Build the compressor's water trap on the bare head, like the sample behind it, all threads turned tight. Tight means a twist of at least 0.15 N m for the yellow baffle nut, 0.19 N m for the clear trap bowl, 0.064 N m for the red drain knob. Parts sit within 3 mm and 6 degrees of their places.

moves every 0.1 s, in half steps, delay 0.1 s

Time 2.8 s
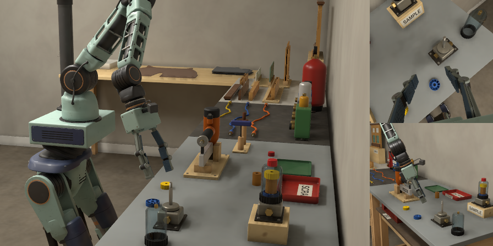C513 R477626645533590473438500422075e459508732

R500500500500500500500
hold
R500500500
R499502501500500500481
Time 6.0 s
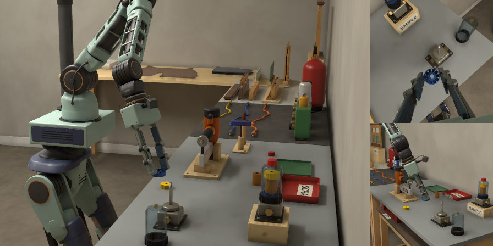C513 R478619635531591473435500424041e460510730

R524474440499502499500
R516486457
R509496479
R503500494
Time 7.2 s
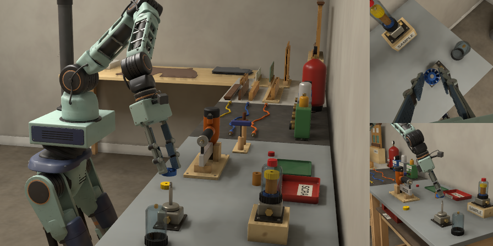C513 R485615620531591473434500425041e464518721

R505516489
R501522499499500499500
R501528501
R500532500
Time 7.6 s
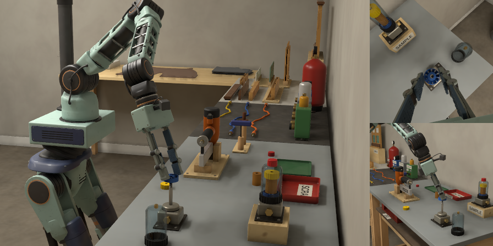C513 R486619619532591472434500425041e465519719

R499538499
R499544501
R500548500e514524488
R500548500
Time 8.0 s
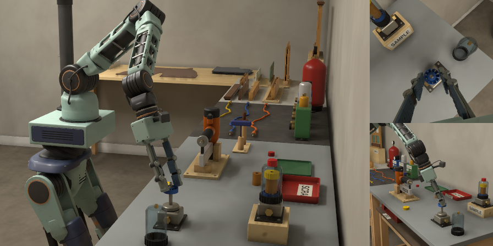C513 R486629619532591472434500425041e467523716

R500540500
R500526500
R499516501
R500510500
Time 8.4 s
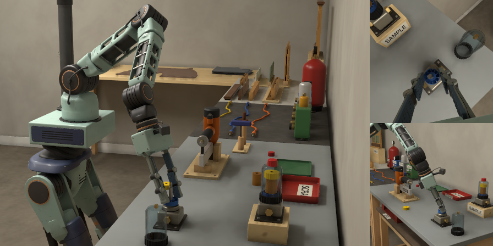C513 R486636619532591472434500425041e468526714

hold
hold
R501502501500500500515
hold
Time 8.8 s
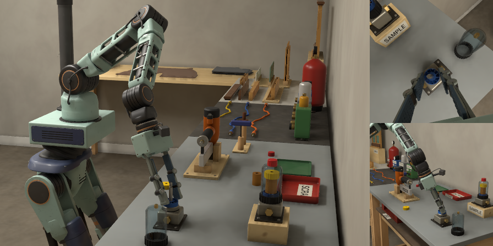C513 R486636619532590472434500425041e468527713

hold
hold
hold
hold
R500490500
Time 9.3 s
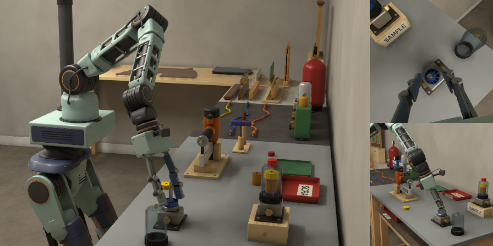C513 R486636619532591472434500425056e468527714

R500480500
R500464500500498500500
R500450500499494501490
R504440504493480507500
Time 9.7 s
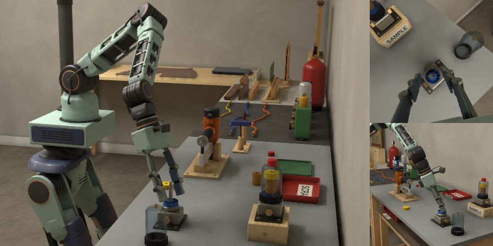C513 R486631619532590472435500424056e467523716

R510440512488464513500
R520452522481442517500e491472530
R528462532474424522500
R535474539471414525500
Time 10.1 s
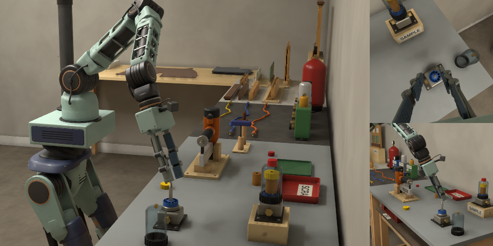C513 R489619622532591472465484408046e464516722

R538484544470410526500
R541490544467408526500
R542492546468408525500
R541494547468406528500e488482524
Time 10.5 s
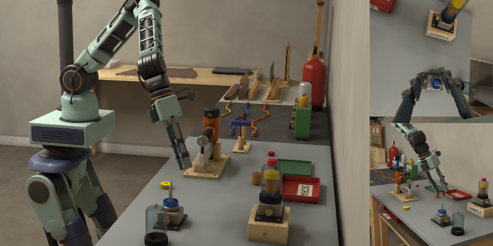C513 R498615632533590473535462415046e460510728

R541496547467406526500e489484523
R542498548467404526500
R541500547468408525500
R542500548467406526500
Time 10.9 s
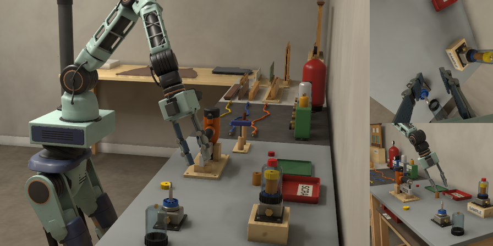C513 R507615642533591474587460471046e457506733

R541500547467408526500
R544502547465404525500
R542504546467406523500
R539504546467408523500
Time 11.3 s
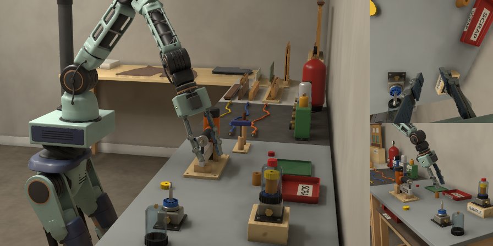C513 R515615651534591474590477536046e454504734

R541504547465406525500
R541504547465406525500e502500507
R541506547467408523500
R541508547467408523500
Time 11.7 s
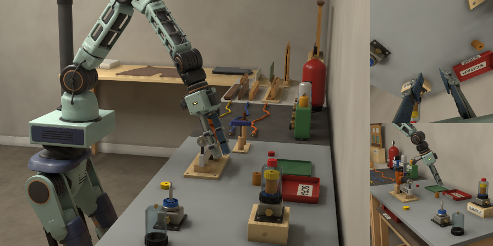C513 R525616663534591476537511592046e453503736

R541508544465406522500
R541510544465406522500
R541512547464406524500
R541514550464406524500
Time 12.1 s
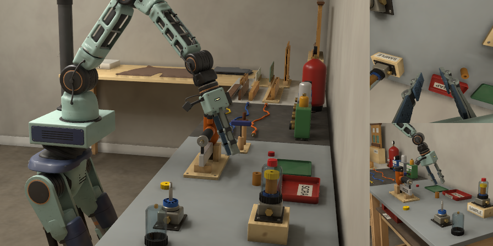C513 R534618673535591477465536587046e454504735

R541512547465408522500
R541514544465406522500
R539516546465406522500
R538520544464408521500e518514501
